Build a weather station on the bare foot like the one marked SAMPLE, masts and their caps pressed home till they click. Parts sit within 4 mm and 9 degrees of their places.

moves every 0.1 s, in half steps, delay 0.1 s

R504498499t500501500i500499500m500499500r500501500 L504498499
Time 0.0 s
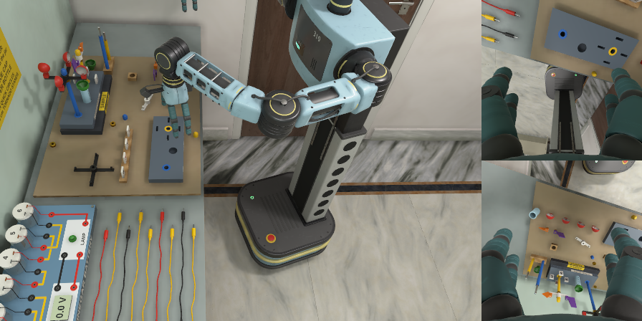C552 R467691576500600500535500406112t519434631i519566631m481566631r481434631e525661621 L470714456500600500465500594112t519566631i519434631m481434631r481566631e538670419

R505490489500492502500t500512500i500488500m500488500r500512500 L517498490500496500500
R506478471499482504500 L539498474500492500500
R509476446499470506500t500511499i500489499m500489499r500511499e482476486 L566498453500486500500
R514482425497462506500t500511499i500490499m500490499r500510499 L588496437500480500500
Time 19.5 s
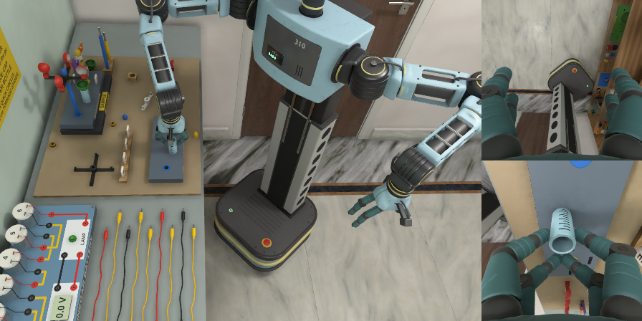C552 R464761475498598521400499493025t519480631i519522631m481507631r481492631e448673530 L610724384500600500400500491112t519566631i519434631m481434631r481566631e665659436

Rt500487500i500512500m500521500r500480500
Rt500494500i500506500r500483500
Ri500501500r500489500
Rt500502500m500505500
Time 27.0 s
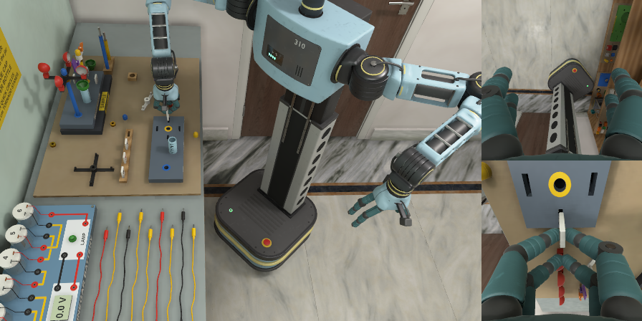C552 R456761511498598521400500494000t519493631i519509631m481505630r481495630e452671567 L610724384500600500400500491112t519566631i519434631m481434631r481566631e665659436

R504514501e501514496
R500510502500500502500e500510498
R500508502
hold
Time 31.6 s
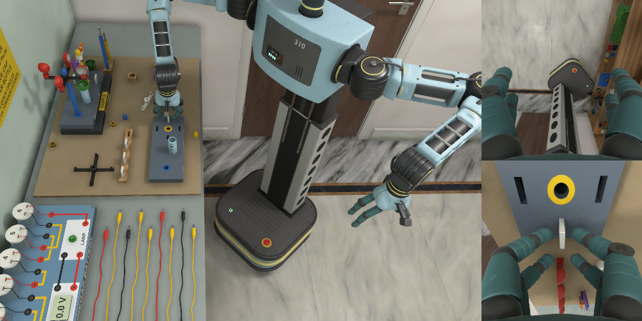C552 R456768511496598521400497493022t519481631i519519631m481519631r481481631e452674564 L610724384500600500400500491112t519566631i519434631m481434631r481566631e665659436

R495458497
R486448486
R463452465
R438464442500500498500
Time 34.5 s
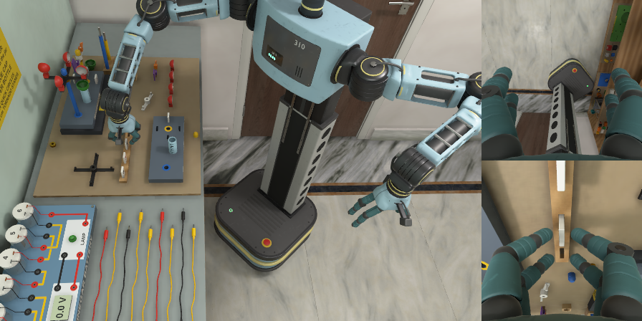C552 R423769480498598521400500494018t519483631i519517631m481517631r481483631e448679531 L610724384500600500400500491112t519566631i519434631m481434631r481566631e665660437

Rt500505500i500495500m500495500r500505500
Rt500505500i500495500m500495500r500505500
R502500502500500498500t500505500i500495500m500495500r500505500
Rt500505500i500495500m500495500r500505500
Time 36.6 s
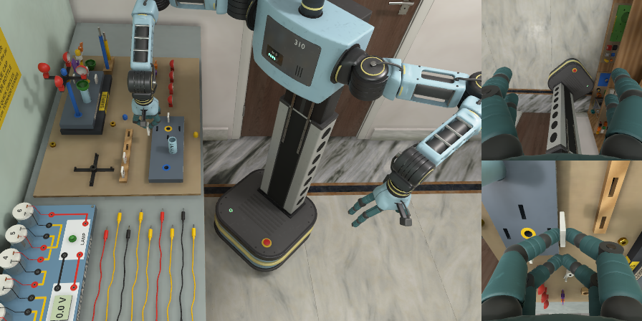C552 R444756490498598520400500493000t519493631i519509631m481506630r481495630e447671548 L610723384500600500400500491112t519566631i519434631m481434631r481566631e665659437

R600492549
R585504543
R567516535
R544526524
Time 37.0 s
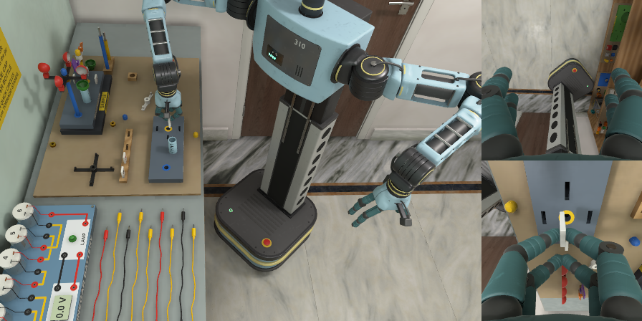C552 R461755498498598520400500493000t519493631i519509631m481506630r481495630e449671556 L610724384500600500400500491112t519566631i519434631m481434631r481566631e665659436

R524530513
R511524507
hold
hold
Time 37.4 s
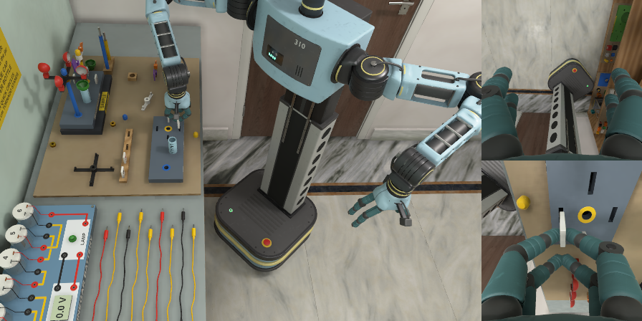C552 R467760501499598521400500494000t519493631i519509631m481506630r481495630e449673556 L610724384500600500400500491112t519566631i519434631m481434631r481566631e665659436

hold
hold
R501506504500498502500
R503514506501498506500
R503518506
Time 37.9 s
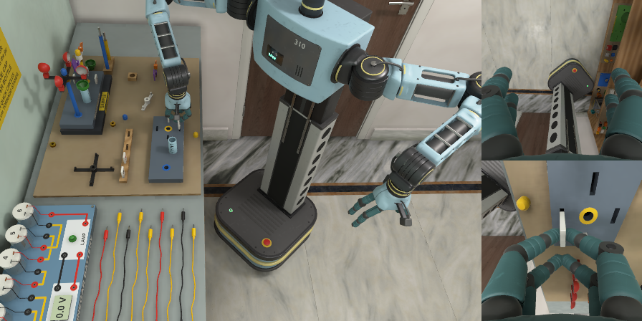C552 R467760501499598521400500493000t519493631i519509631m481506630r481495630e449673555 L610724384500600500400500491112t519566631i519434631m481434631r481566631e665659436

R503514504
R500510502
R500508502
hold
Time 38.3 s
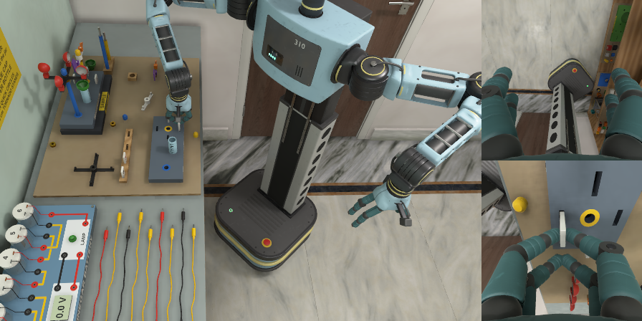C552 R467763501496598521400498493000t519493631i519509631m481506630r481495630e449674554 L610724384500600500400500491112t519566631i519434631m481434631r481566631e665659436

hold
hold
hold
R500508502
R500516502
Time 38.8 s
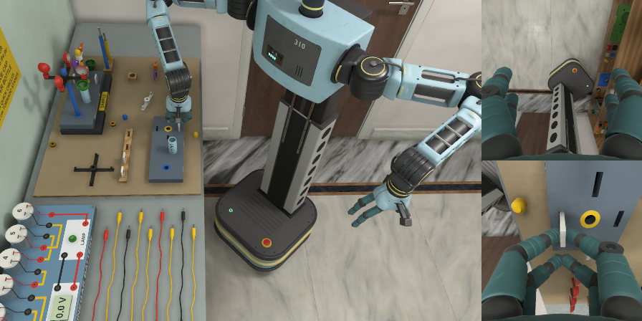C552 R467764501496598521400498493000t519493631i519509631m481506630r481495630e449675554 L610724384500600500400500491112t519566631i519434631m481434631r481566631e665659436

R502520502
R500516502
R500510502
hold
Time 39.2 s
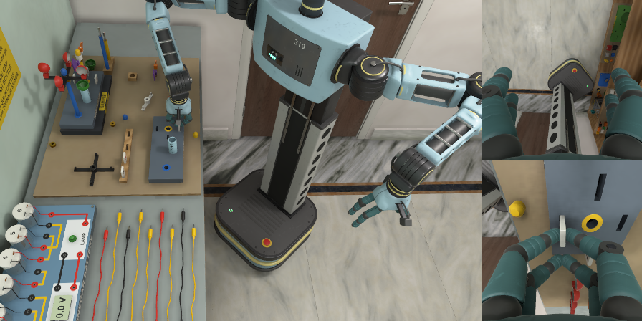C552 R467766501496598521400498493000t519493631i519509631m481506630r481495630e448676553 L610724384500600500400500491112t519566631i519434631m481434631r481566631e665659436

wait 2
Rt500510495i500481491m500485492r500515492
Rt500504499i500494498m500495498r500505498
Rt500499500i500501500m500501500r500499500
Rt500497500i500503500m500503500r500497500
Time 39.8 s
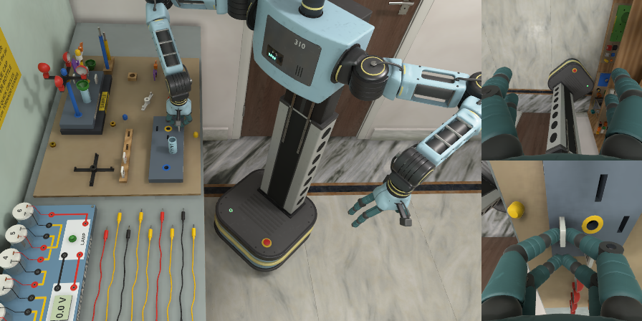C552 R467767501496598521400498493002t519492631i519510631m481506630r481494630e448676553 L610724384500600500400500491112t519566631i519434631m481434631r481566631e665659436

Rt500495500i500505500m500505500r500495500
Rt500489500i500510499m500510500r500489500
Rt500491500i500507499
Ri500504500m500507501r500492501
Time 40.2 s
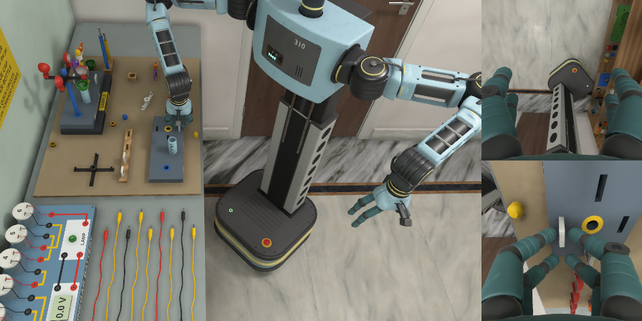C552 R467767501496598521400498493017t519484631i519517631m481514631r481487631e448676553 L610724384500600500400500491112t519566631i519434631m481434631r481566631e665659436

Rr500496500
Rm500502500r500498500
hold
hold
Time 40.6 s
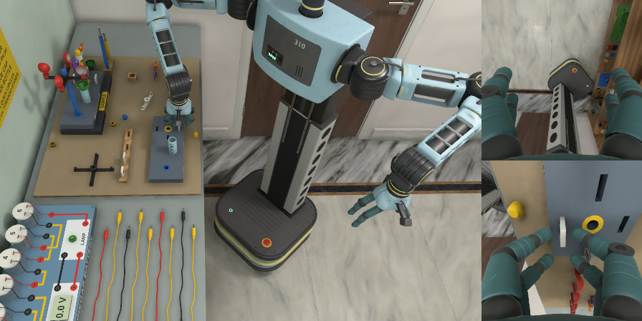C552 R467767501496598521400498493023t519481631i519519631m481518631r481482631e448676553 L610724384500600500400500491112t519566631i519434631m481434631r481566631e665659436

R500496502
R500484502
R500468500
R489454493e499476508
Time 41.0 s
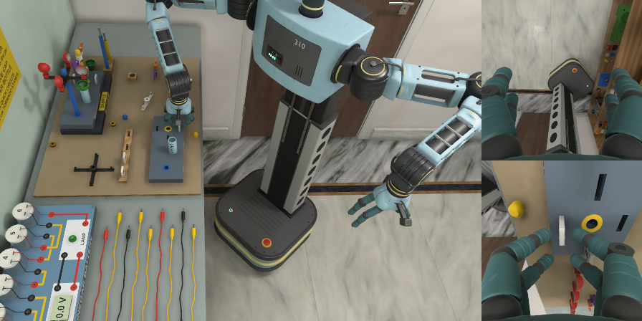C552 R467766501496598521400498493023t519481631i519519631m481519631r481481631e448676553 L610724384500600500400500491112t519566631i519434631m481434631r481566631e665659436

R475448481
R450456456
R425470436500500498500
R406484420
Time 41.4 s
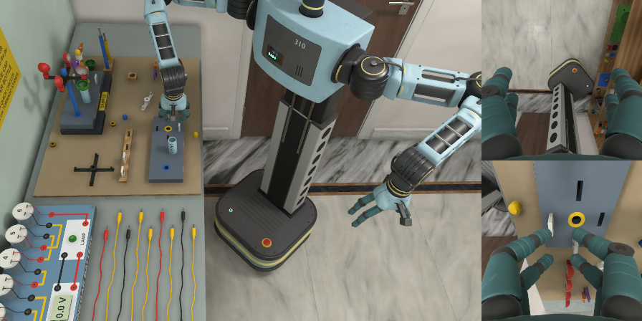C552 R462758497497598521400498493023t519481631i519519631m481519631r481481631e448672553 L610723384500600500400500491112t519566631i519434631m481434631r481566631e665659436

R399494413
R397498411
R397500413498500500500
R402500417
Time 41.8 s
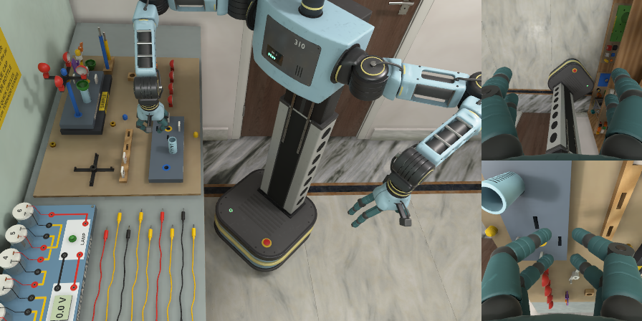C552 R445757482498598522400500493023t519481631i519519631m481519631r481481631e447672542 L609724384500600500400500491112t519566631i519434631m481434631r481566631e665659436

R407502422498500500500
R418508431
R431512441
R452522458
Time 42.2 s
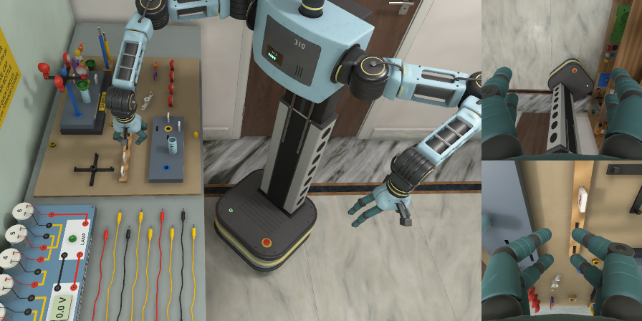C552 R429758469500598521400501493023t519481631i519519631m481519631r481481631e448675527 L610724384500600500400500491112t519566631i519434631m481434631r481566631e665659437

R468526474498500502500
R484522490
hold
R498504502
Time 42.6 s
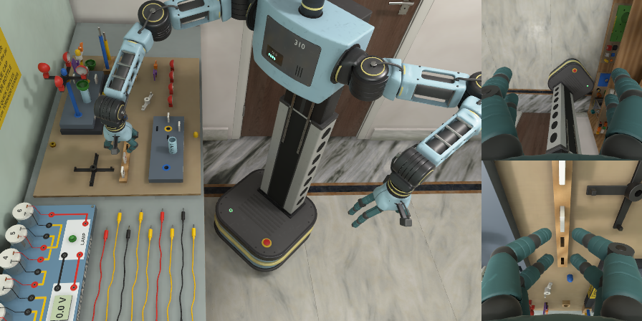C552 R424761464499598521400501493023t519481631i519519631m481519631r481481631e451679519 L610724384500600500400500491112t519566631i519434631m481434631r481566631e665659437

hold
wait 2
R501516504
R501534506
R501542506
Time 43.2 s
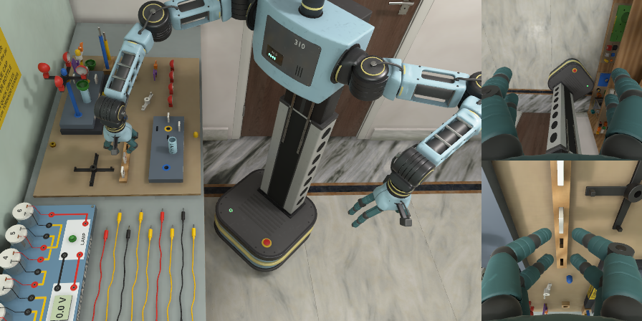C552 R424762464499598521400500493023t519481631i519519631m481519631r481481631e451679518 L610724384500600500400500491112t519566631i519434631m481434631r481566631e665659437

R501536504
R501522504
hold
hold
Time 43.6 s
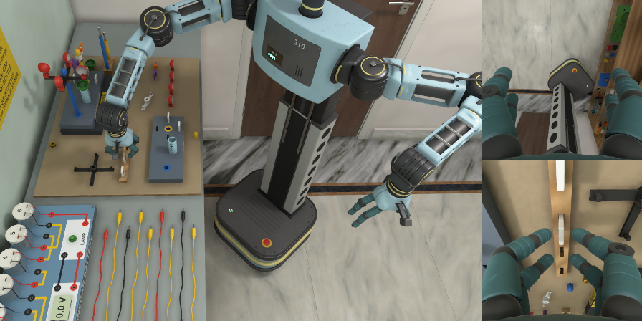C552 R424768464499598521400500493023t519481631i519519631m481519631r481481631e452682517 L610724384500600500400500491112t519566631i519434631m481434631r481566631e665659437

hold
Rt500505500i500494500m500496500r500504500
R500500502
Rt500505500i500494500m500496500r500504500
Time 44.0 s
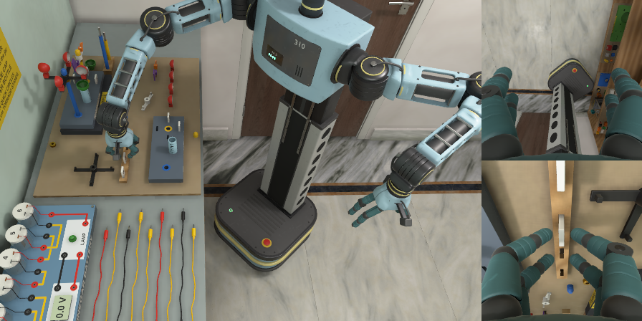C552 R424769464499598521400500493018t519483631i519517631m481517631r481483631e452683517 L610724384500600500400500491112t519566631i519434631m481434631r481566631e665659437

Rt500505500i500494500m500496500r500504500
Rt500505500i500494500m500496500r500504500
Rt500505500i500494500m500496500r500504500
Rt500505500i500494500m500496500r500504500
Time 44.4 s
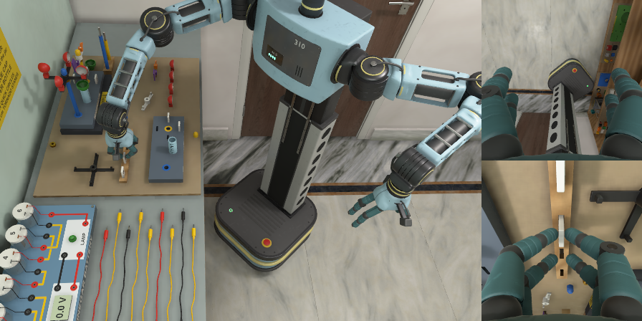C552 R424769464499598521400500493005t519489631i519510631m481512631r481488631e452683517 L610724384500600500400500491112t519566631i519434631m481434631r481566631e665659437

Rt500499500i500499499m500496500r500504500
Rt500499500m500496500r500504500
Rm500496500r500504500
Rm500496500r500504500
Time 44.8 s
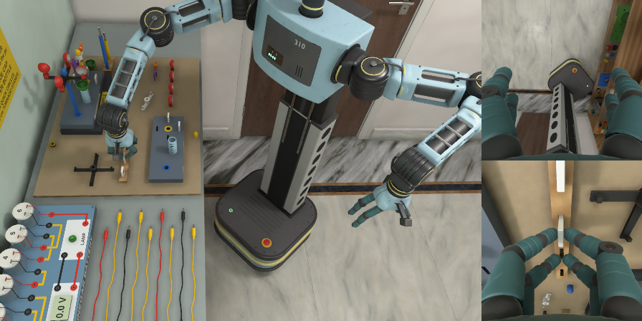C552 R424769464499598521400500493005t519489632i519510631m481508631r481492631e452683517 L610724384500600500400500491112t519566631i519434631m481434631r481566631e665659437

Rt500506498i500491497m500494497r500506497
Rt500512494i500483492m500486492r500514492
Rt500516492i500477488m500480488r500520488
R501496504t500514493
R501484504
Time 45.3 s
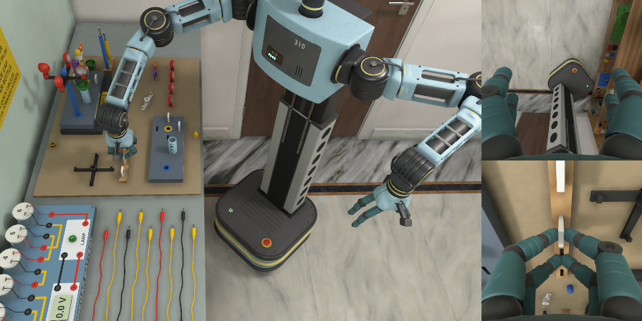C552 R424769464499598521400500493000t519491630i519508631m481505630r481495630e452683517 L610724384500600500400500491112t519566631i519434631m481434631r481566631e665659437

R501468506e493476509
R508454517
R519446534
R539452561
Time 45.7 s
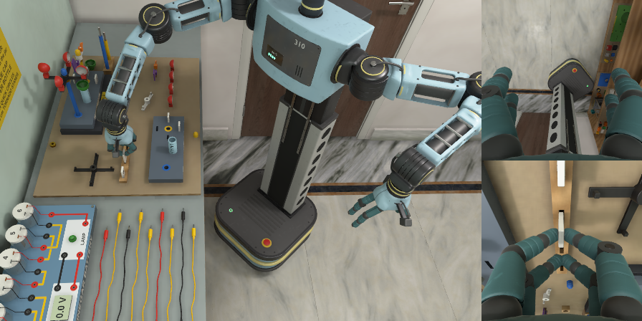C552 R424765465498598521400500493000t519491630i519508631m481505630r481495630e451679519 L610724384500600500400500491112t519566631i519434631m481434631r481566631e665659437

R554458585
R565468604
R570476612
R569482608
